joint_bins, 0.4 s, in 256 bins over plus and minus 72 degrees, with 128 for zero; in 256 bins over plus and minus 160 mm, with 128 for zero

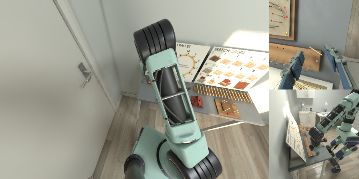R joints -55 49 -24 82 5 65 1, 463 286 66, -3 -32 -95, -57 79 -25, 54. Torso joints 326. Camera -19 168 649, 48 26 -84, 47 -88 0

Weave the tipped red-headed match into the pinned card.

128 118 121 150 153 103 159 100 129
